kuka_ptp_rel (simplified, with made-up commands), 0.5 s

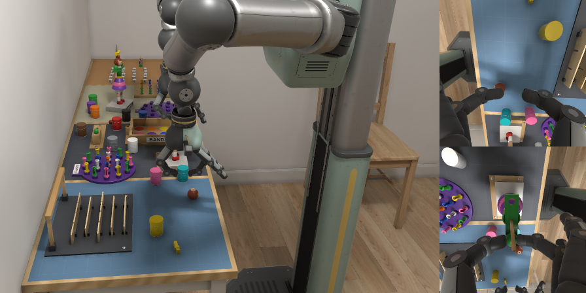R joints 107 22 -115 125 -65 5 5, 380 -74 169, -5 2 -100, -99 -9 5, 11, tips 0 -17 129, 23 78 145, 0 12 131, -23 78 145. L joints 103 35 -125 129 -62 -8 -4, 379 166 112, 0 0 -100, 100 -3 0, 24, tips 0 22 129, 23 -103 129, 0 -20 130, -23 -100 132. Torso joints 794. Base. Camera 479 1218 723, -16 -88 -44, -99 16 5

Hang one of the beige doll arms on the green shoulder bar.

R: GRIP(13.6)
R: SET_thumb({thumb_x 0.0, thumb_y -5.1, thumb_z 2.1})
R: SET_middle({middle_x 0.0, middle_y 7.8, middle_z 2.9})
L: GRIP(24.2)
